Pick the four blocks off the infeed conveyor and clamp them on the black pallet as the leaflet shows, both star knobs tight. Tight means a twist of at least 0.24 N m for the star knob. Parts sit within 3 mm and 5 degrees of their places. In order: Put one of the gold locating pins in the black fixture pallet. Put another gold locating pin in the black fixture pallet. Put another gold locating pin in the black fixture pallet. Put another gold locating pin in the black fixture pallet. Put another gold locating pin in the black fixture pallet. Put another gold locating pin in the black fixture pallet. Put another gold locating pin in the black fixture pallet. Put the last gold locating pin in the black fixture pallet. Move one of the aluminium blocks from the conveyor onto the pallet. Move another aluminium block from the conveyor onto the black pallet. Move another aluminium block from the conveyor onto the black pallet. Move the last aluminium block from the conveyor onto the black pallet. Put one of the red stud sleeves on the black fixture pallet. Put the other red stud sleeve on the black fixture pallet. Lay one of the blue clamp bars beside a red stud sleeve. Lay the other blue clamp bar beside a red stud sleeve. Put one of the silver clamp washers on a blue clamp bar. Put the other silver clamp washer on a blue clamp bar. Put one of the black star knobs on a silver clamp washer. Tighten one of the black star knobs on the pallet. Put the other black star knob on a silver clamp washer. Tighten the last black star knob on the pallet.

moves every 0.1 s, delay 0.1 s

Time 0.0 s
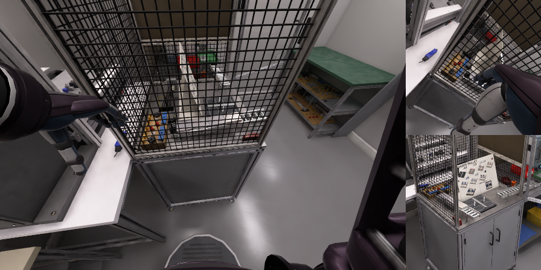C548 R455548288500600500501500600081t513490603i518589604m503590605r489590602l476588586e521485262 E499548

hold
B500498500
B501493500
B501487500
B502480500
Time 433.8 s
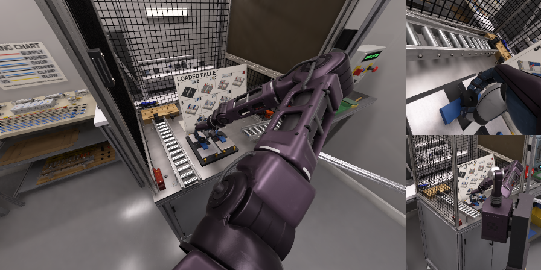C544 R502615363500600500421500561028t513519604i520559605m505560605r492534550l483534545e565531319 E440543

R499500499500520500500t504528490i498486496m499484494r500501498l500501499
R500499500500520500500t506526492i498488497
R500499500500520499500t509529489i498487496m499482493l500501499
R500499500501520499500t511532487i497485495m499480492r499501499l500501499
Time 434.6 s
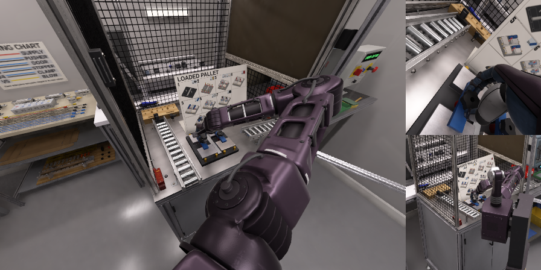C544 R502615363500600500465500594027t506520603i521557605m506560605r491535547l482535543e568542321 E440543

R501499499500508500500
R501500500500508499500t515534485
R501499499500507499500
R500499499500498500500t516535484
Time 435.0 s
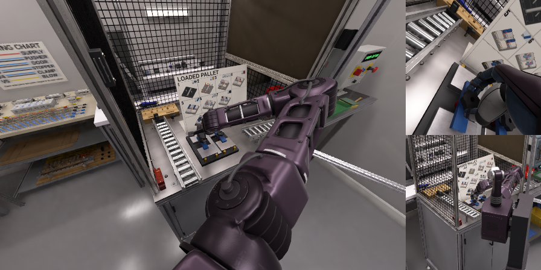C544 R502615363500600500477500597026t507520603i521558605m505560605r492536547l482535543e567543322 E440543

hold
hold
Rt514534484i496483494
hold
Rt508520494i498490497m500489496
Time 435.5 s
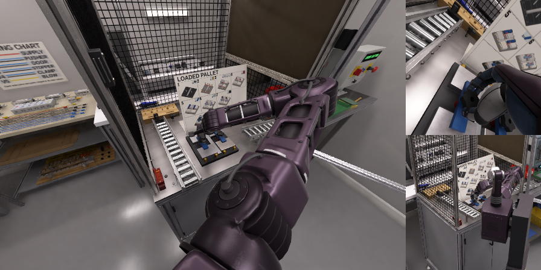C544 R502615363500600500473500596027t511520604i520558605m505560605r492536547l482535543e568543322 E440543

Rt500502500i500499500m500499500
Rt499498500i501502500m500502500
Rt499497500i500504500m500504500
Rt501491500i500509500m500508500r500500501l500500501
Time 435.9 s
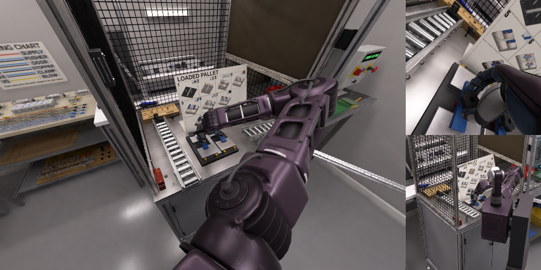C544 R502615363500600500474500596032t510517604i522561605m505563605r492536547l482535543e567543322 E440543

Rt502488500i499513500m500511500r500499503l500499503
Rt502492500i499509500m500506500l501497504
Rt502497500i499503500r500498505l500499503
Rm500499500r500500503l501498503
